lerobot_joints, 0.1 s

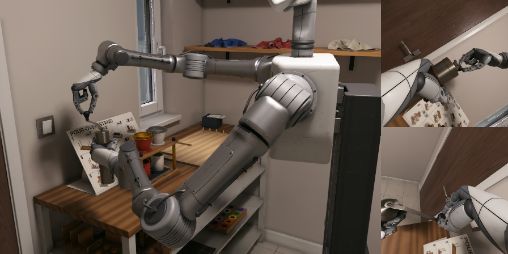R joints 84 33 -60 73 76 -65 16, 810 -28 1258, -1 0 -100, 77 64 -1, 6, tips 16 36 134, 17 67 135, 7 48 67, -11 46 60. L joints 34 32 -41 100 140 18 -5, 717 -3 1161, 33 -93 16, -93 -35 -8, 0, tips 18 -42 121, 22 -45 100, 6 -34 92, -9 -29 82. Torso joints 892. Base. Camera 35 1105 1564, 30 -91 -27, -95 -31 -1
{"right_j1.pos": 83.8, "right_j2.pos": 33.3, "right_j3.pos": -60.1, "right_j4.pos": 72.7, "right_j5.pos": 75.8, "right_j6.pos": -65.4, "right_j7.pos": 16.1, "right_grip.pos": 5, "right_thumb_x.pos": 16.1, "right_thumb_y.pos": 35.7, "right_thumb_z.pos": 133.9, "right_index_x.pos": 16.8, "right_index_y.pos": 66.8, "right_index_z.pos": 134.9, "right_middle_x.pos": 6.9, "right_middle_y.pos": 48.3, "right_middle_z.pos": 67.2, "right_ring_x.pos": -10.8, "right_ring_y.pos": 46.3, "right_ring_z.pos": 60.0, "left_j1.pos": 34.3, "left_j2.pos": 32.1, "left_j3.pos": -40.8, "left_j4.pos": 100.1, "left_j5.pos": 140.3, "left_j6.pos": 18.0, "left_j7.pos": -4.6, "left_grip.pos": 0, "left_thumb_x.pos": 18.4, "left_thumb_y.pos": -42.2, "left_thumb_z.pos": 120.6, "left_index_x.pos": 22.1, "left_index_y.pos": -45.1, "left_index_z.pos": 99.7, "left_middle_x.pos": 5.7, "left_middle_y.pos": -34.1, "left_middle_z.pos": 92.3, "left_ring_x.pos": -9.2, "left_ring_y.pos": -29.2, "left_ring_z.pos": 81.8, "t1.pos": 891.7, "forward.pos": 0.0, "left.pos": 0.0, "turn_left.pos": 0.0}

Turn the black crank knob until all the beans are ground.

{"right_j1.pos": 79.3, "right_j2.pos": 42.5, "right_j3.pos": -58.4, "right_j4.pos": 88.9, "right_j5.pos": 74.7, "right_j6.pos": -67.7, "right_j7.pos": 22.6, "right_grip.pos": 0, "right_thumb_x.pos": 20.2, "right_thumb_y.pos": 51.0, "right_thumb_z.pos": 128.4, "right_index_x.pos": 19.1, "right_index_y.pos": 51.6, "right_index_z.pos": 129.8, "right_middle_x.pos": 6.8, "right_middle_y.pos": 48.4, "right_middle_z.pos": 67.7, "right_ring_x.pos": -10.8, "right_ring_y.pos": 45.5, "right_ring_z.pos": 60.7, "left_j1.pos": 33.4, "left_j2.pos": 31.6, "left_j3.pos": -39.9, "left_j4.pos": 100.4, "left_j5.pos": 138.7, "left_j6.pos": 18.1, "left_j7.pos": -4.8, "left_grip.pos": 0, "left_thumb_x.pos": 27.4, "left_thumb_y.pos": -85.6, "left_thumb_z.pos": 99.1, "left_index_x.pos": 20.2, "left_index_y.pos": -47.8, "left_index_z.pos": 57.0, "left_middle_x.pos": 5.0, "left_middle_y.pos": -43.7, "left_middle_z.pos": 56.9, "left_ring_x.pos": -8.1, "left_ring_y.pos": -45.0, "left_ring_z.pos": 51.0, "t1.pos": 891.7, "forward.pos": 0.0, "left.pos": 0.1, "turn_left.pos": 0.0}
